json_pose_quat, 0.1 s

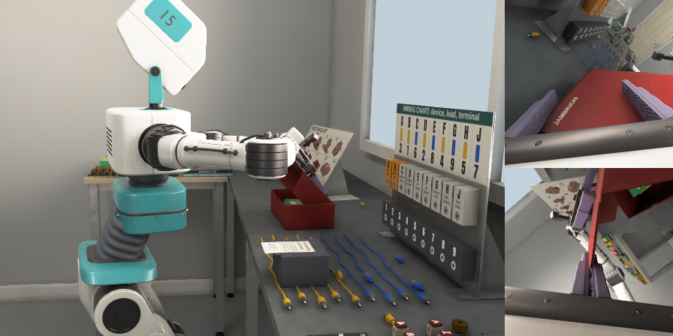R 457 -13 243, 35 93 -15, -71 16 -68, 2. L 598 6 121, -8 -91 -41, -66 -26 70, 126. Base. Camera -187 -1462 444, 35 92 -16, 94 -35 1
{"right": {"position": [0.457, -0.013, 0.243], "rotation": [0.636, -0.632, 0.418, 0.146], "gripper": 0.002}, "left": {"position": [0.598, 0.006, 0.121], "rotation": [0.520, 0.776, -0.319, 0.162], "gripper": 0.126}, "base": [0.000, 0.000, 0.000]}

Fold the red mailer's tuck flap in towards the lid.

{"right": {"position": [0.460, -0.012, 0.243], "rotation": [0.639, -0.629, 0.418, 0.146], "gripper": 0.000}, "left": {"position": [0.599, 0.009, 0.120]}, "base": [-0.001, 0.000, -0.004]}
